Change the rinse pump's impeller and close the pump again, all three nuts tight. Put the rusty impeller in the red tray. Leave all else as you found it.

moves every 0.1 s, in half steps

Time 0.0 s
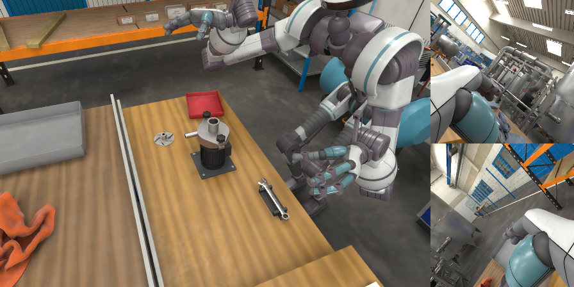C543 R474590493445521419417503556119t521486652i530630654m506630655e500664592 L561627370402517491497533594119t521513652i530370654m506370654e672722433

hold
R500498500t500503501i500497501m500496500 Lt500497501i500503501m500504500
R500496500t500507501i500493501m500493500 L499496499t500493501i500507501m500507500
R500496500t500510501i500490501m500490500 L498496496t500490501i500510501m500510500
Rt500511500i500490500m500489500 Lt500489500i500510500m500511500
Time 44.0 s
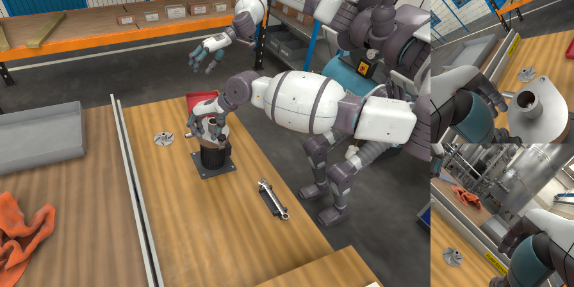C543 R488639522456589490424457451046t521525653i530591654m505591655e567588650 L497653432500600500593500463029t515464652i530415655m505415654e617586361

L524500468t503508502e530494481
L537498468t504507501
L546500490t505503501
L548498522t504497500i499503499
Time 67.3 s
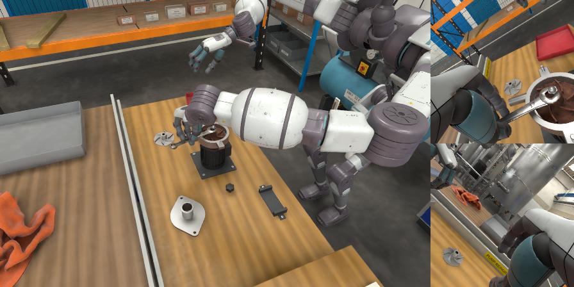C543 R488639522456589490424457451046t521525653i530591654m505591655e567588650 L480656429497600503561505421010t521457653i530427655m506426654e602600371

hold
hold
hold
L497500497
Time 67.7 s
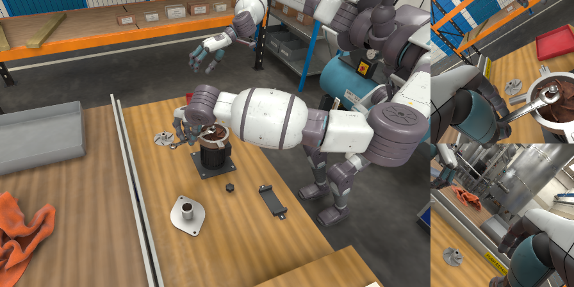C543 R488639522456589490424457451046t521525653i530591654m505591655e567588650 L480656429497600503561505421010t521457653i530427655m506426654e602600372

L492500490
L488498484
L485496481
L489496488
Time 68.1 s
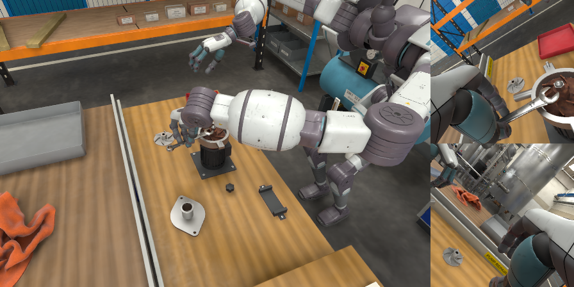C543 R488639522456589490424457451046t521525653i530591654m505591655e567588650 L478656426497600503561505421010t521457653i530427655m506426654e601600373

hold
hold
hold
R504500471497514495500t500504500i500497500m500496500 L503474497
R508498440495528490500t500506500i500496500m500494500 L507450493
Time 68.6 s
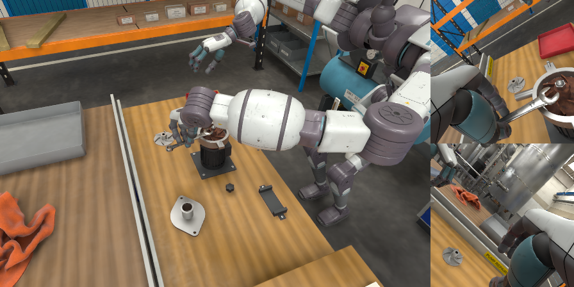C543 R488639521457590490422458454045t521525653i530591654m505591655e565587648 L478654426497600503561504421010t521457653i530427655m506426654e601600373

R512498409494538486500i500496500 L522450469499492504500e532468470
R514498394493544483500t500504500i500496500m500496500 L544474445499486504500e562470449
R518496387493548483500i500498500 L561484429497480506500
R518496387495550482500t500499500i500501500 L570490423499478507500
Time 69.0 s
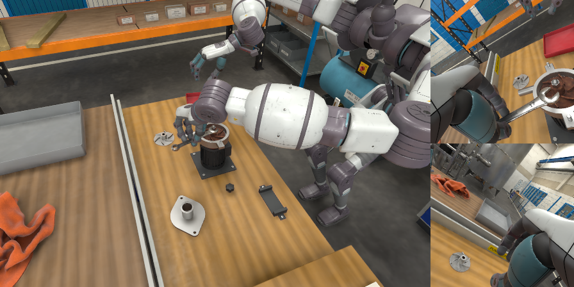C543 R490639504465593496409465477034t522531653i530586654m505585655e544579622 L484647418494600501566505425010t521457653i530427655m506426654e612594364

R518500387495552482500t500500499i500501500e417472320 L574494418499476507500
R518498384495552482500t500501500i500498500e434474314 L576492415497476506500e607486441
R519498380495554482500e448484313 L579492412496476507500e610486446
R519498377493556481500e462496315 L582492409496476507500e616490451
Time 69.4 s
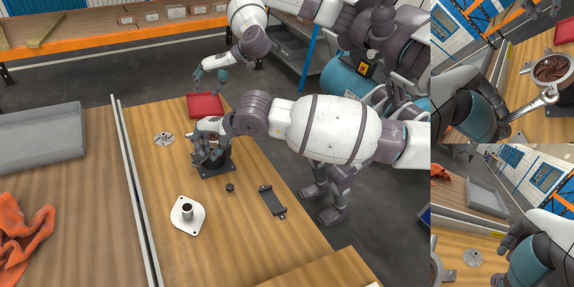C543 R495639478480598502404480519033t522531653i530585654m505584655e530575585 L501645398488599497579508439010t521457653i530427655m506426654e635592351

R518500376492556479500e482474317 L580494408498474509500e613494459
R518500379492556479500e507436318 L579492409499474507500e614496468
R515500390495550482500e525422332 L574494418497478506500e602500476
R514510416495538488500e523456376 L558494436496482504500e581502484
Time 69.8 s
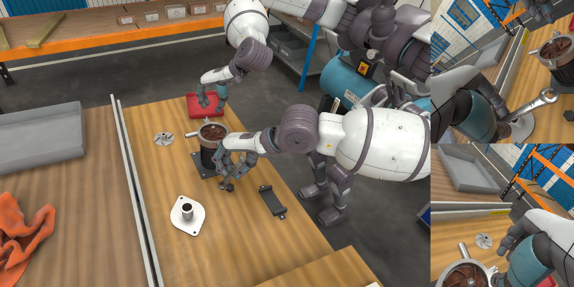C543 R499640456494600501415494552032t522532653i530584654m505584655e530565549 L515644382483598493587512453010t521457653i530427655m506426654e658591343

R508524446497526492500e510498426 L537496458497488503500e552502487
R500540479e500522465 L515498484
R496538496e495524488
R499524501e497510500
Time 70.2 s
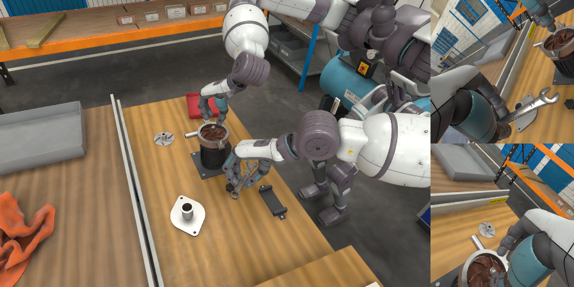C543 R500646446500600501424500565032t522532653i530584654m505584655e531567538 L522644374482598490590513459010t521457653i530427655m506426654e665592342

hold
hold
hold
hold
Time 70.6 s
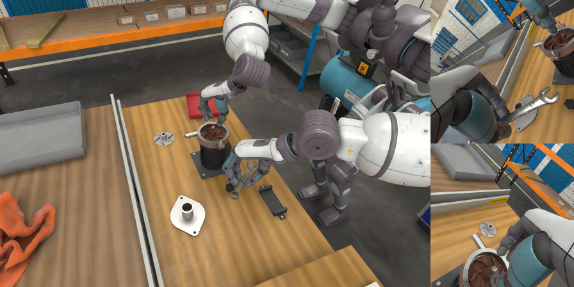C543 R501647446500600500424500565032t522532653i530584654m505584655e531567538 L522644374482598490590513459010t521457653i530427655m506426654e665591342

hold
R497500500
L499498501
hold
